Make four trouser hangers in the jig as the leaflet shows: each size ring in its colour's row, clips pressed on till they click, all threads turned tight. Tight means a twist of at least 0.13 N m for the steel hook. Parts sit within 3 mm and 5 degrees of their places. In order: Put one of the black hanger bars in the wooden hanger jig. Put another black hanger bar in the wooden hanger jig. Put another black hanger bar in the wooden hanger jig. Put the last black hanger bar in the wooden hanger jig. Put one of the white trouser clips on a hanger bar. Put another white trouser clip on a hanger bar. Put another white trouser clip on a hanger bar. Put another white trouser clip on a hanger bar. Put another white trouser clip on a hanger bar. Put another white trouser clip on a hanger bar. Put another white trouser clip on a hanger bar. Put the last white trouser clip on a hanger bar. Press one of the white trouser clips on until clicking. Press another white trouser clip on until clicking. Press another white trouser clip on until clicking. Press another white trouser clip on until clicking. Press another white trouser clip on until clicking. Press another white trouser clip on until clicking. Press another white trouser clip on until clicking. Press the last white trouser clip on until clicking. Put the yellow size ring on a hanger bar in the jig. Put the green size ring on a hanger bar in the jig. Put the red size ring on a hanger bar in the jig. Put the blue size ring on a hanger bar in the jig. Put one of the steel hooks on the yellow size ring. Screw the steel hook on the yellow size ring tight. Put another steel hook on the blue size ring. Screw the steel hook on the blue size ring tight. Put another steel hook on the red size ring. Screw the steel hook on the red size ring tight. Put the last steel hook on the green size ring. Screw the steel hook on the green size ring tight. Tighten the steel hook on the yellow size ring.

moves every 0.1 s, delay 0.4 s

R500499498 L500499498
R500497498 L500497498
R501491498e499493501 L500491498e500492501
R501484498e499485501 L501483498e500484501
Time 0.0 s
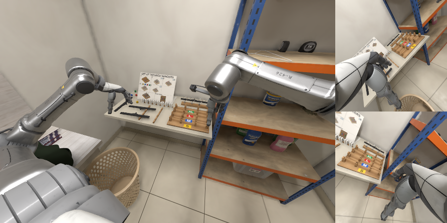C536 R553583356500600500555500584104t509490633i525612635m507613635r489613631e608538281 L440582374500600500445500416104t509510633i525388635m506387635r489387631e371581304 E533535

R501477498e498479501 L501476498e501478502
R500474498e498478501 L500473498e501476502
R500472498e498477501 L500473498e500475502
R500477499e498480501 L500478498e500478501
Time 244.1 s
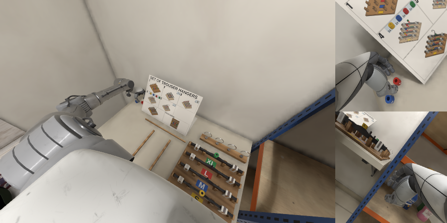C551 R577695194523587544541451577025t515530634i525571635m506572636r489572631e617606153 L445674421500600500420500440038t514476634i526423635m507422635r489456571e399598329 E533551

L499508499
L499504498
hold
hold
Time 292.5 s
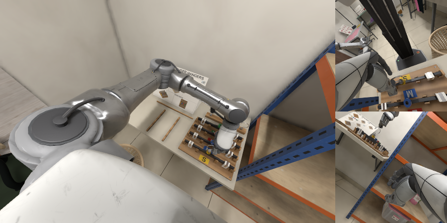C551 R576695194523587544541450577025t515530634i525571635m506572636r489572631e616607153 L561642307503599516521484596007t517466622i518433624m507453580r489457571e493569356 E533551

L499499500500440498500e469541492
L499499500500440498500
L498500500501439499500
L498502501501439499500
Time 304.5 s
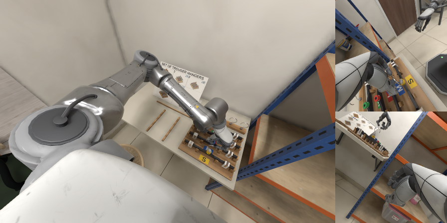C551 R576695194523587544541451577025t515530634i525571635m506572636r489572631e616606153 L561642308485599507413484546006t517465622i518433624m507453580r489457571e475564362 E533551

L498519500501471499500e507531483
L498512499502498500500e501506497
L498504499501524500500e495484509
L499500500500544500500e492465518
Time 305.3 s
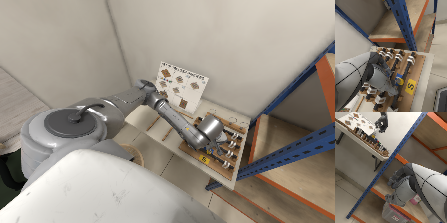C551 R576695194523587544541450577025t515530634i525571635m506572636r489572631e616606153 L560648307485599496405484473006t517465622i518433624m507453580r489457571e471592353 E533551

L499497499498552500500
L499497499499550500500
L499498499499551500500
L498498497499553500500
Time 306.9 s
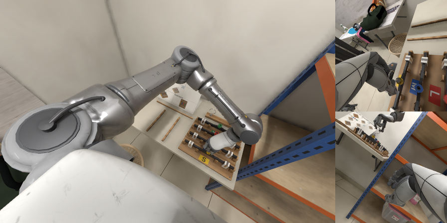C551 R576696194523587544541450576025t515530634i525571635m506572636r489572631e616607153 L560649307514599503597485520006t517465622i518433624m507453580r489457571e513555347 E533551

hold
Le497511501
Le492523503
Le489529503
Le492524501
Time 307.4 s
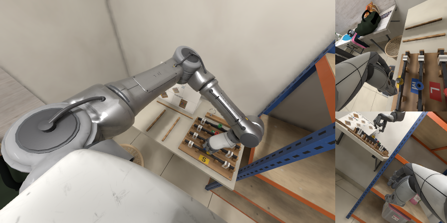C551 R576696194523587544541451577025t515530634i525571635m506572636r489572631e616607153 L560648307515599502598485513006t517465622i518433624m507453580r489457571e514554346 E533551

hold
hold
hold
hold
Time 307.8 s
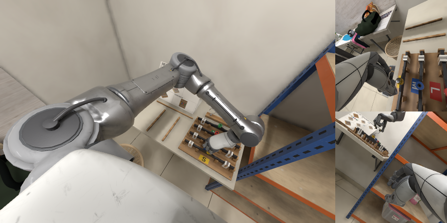C551 R576695194523587544541451577025t515530634i525571635m506572636r489572631e616606153 L560648307514599502598486513007t517466622i518433624m507453580r489457571e511562347 E533551

L499496499501488500500
L499492499501473499500
L499489499500458499500
L499487499500446499500
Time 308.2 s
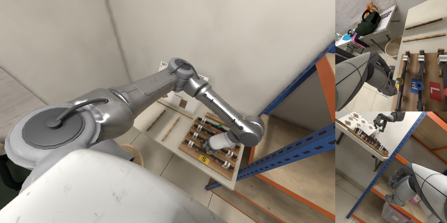C551 R576695194523587544541450577025t515530634i525571635m506572636r489572631e616607153 L560648307514599502598485514007t517466622i518433624m507453580r489457571e510565347 E533551

L500487500499441500500e468502517
L500490500499440500500e465501517
L500494500499439499500e462503516
L499498500500440499500
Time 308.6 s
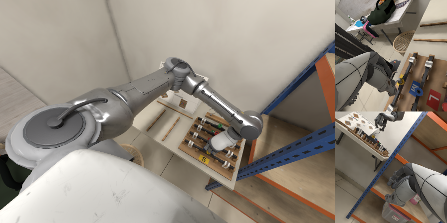C551 R576695194523587544541450577025t515530634i525571635m506572636r489572631e616607153 L560645307513599508587484547007t517466622i518433624m507453580r489457571e505565350 E533551

L499499501500440499500
L499499501499439498500
L499499501499440498500
L498500500500440498500e465537497
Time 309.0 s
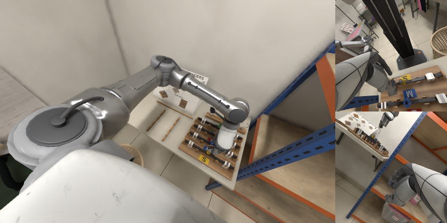C551 R576695194523587544541450577025t515530634i525571635m506572636r489572631e616607153 L561642307502599516518484597007t517466622i518433624m507453580r489457571e491566357 E533551

L498500500500440498500
L498500500500439498500
L499501500501439499500
L499504500501442499500
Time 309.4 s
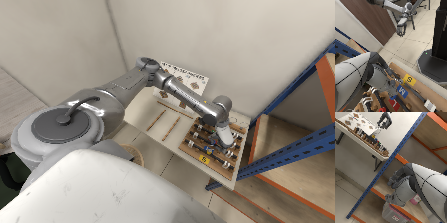C551 R576695194523587544541451577025t515530634i525571635m506572636r489572631e616606153 L561641307489599512436484575007t517466622i518433624m507453580r489457571e475571360 E533551

L499513500501452499500
L498519500502467499500
L498514499502493500500
L499505499501519500500
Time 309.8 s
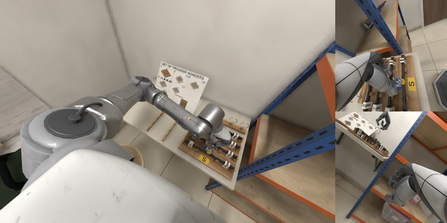C551 R577695194523587544541451577025t515530634i525571635m506572636r489572631e616606153 L560642307484599499401484497007t517466622i518433624m507453580r489457571e468591354 E533551

L499501500501541500500
L499500499500554500500
L499499499500560500500e504445528
L499498498499561500500
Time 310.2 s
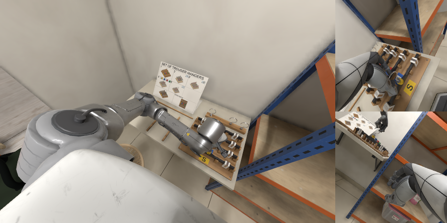C551 R576695194523587544541451577025t515530634i525571635m506572636r489572631e616606153 L560648307487599493413485453007t517466622i518433624m507453580r489457571e469605346 E533551

L500498498499561500500
L500498499499561500500
L499498499499561500500t500499500e541459500
L499498498499560500500
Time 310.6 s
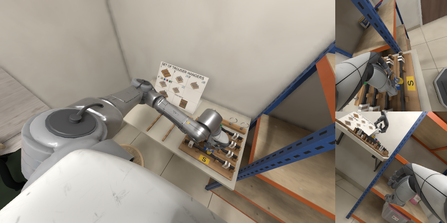C551 R577695194523587544541450577025t515530634i525571635m506572636r489572631e616606153 L560648307485599505404484522007t517466622i518433624m507453580r489457571e468588355 E533551

L498498497499561501500
L497498497499562501500
L498498497499561501500
L498498498500561501500e541494481
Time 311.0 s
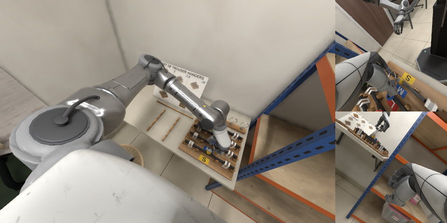C551 R576695194523587544541450576025t515530634i525571635m506572636r489572631e616606153 L561648308493599515457483589007t517466622i518433624m507453580r489457571e481566360 E533551

L497499499501561501500
L497499499501559501500
L498499499501549501500
L498498500501534501500
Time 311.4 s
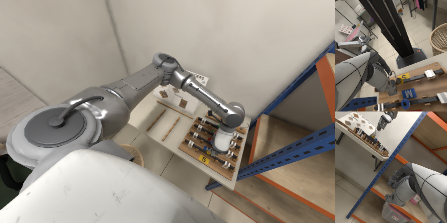C551 R576695194523587544541451577025t515530634i525571635m506572636r489572631e616607153 L561648307508599514542484590006t517465622i518433624m507453580r489457571e497564355 E533551

L498496500501508501500e507495496
L499493499501482501500e498496502
L500489499500460500500e485498510
L499487499500446499500e475498516
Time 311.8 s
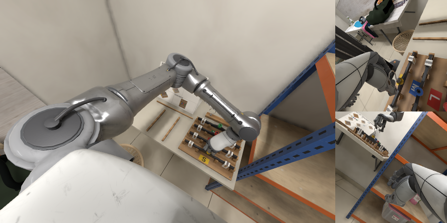C551 R576695194523587544541451577025t515530634i525571635m506572636r489572631e616606153 L560648307515599504594484531006t517465622i518433624m507453580r489457571e509561349 E533551

L499487500500440499500e467500519
L500490500499439499500e463501519
L500494501499439499500e463500517
L500497501499440499500e464498515
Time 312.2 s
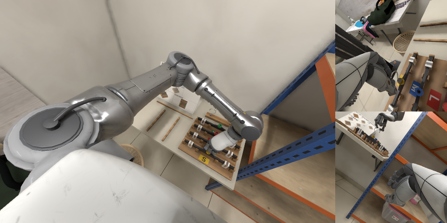C551 R576695194523587544541450576025t515530634i525571635m506572636r489572631e616607153 L560646307513599508587485547006t517465622i518433624m507453580r489457571e508560350 E533551

L499499501499441499500
L498500500499442499500e461510511
L498499500499441498500e457536505
L498500500500441498500
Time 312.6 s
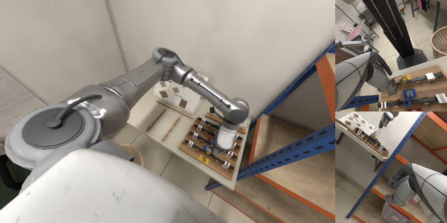C551 R576695194523587544541450577025t515530634i525571635m506572636r489572631e616606153 L561642307502599516518484597006t517465622i518433624m507453580r489457571e493559357 E533551

L498500501500440498500
L498500500500440498500
L498501500501439499500
L499504500501440499500
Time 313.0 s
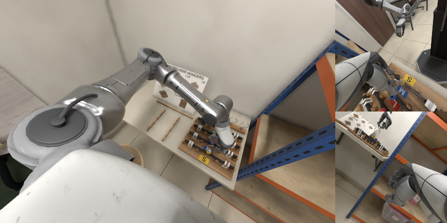C551 R576695194523587544541451577025t515530634i525571635m506572636r489572631e616606153 L560641307489599512438484576006t517465622i518433624m507453580r489457571e477564362 E533551

L499512500501450499500
L498519500502465499500
L498515500502491500500
L498506500501517500500
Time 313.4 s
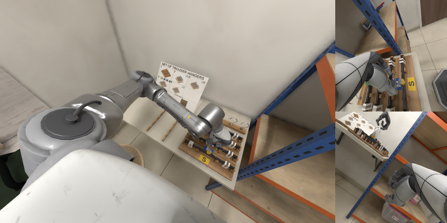C551 R577695194523587544541451577025t515530634i525571635m506572636r489572631e616606153 L560642307484599499401484500006t517465622i518433624m507453580r489457571e469586356 E533551

L499501500501539500500
L499499499500553500500e495456524
L499499498500560500500
L500498499499561500500t500501500
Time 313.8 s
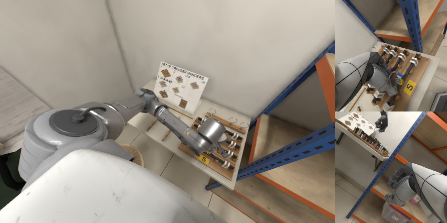C551 R576695194523587544541451577025t515530634i525571635m506572636r489572631e616606153 L560648307487599493413485453006t517465622i518433624m507453580r489457571e470601349 E533551

L500498499499559500500
L499498499499556500500
L499498498499555500500
L498498498499555500500
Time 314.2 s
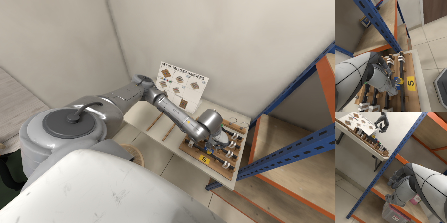C551 R577695194523587544541450577025t515530634i525571635m506572636r489572631e616606153 L560648307484599504403484520006t517465622i518433624m507453580r489457571e469585357 E533551

L498498498499557501500
L498498497499559501500
L498498497499561501500
L497498498500561501500
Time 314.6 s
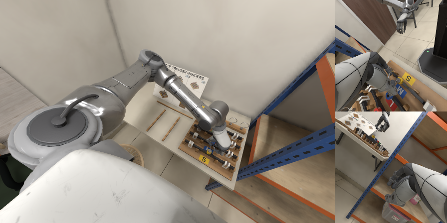C551 R576695194523587544541450576025t515530634i525571635m506572636r489572631e616606153 L561648307492599515450483585007t517466622i518433624m507453580r489457571e482561361 E533551

L497499498501561501500e538497480
L497499499501562501500
L498499499501555501500
L498499500501542501500e522494486
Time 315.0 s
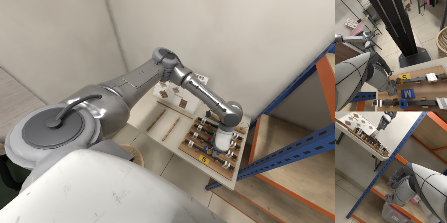C551 R576695194523587544541451577025t515530634i525571635m506572636r489572631e616606153 L561648307506599515532484594007t517466622i518433624m507453580r489457571e497560355 E533551

L498499500501527501500t500499499
L498499499501513501500
Lt500499500
L498499500500500500500
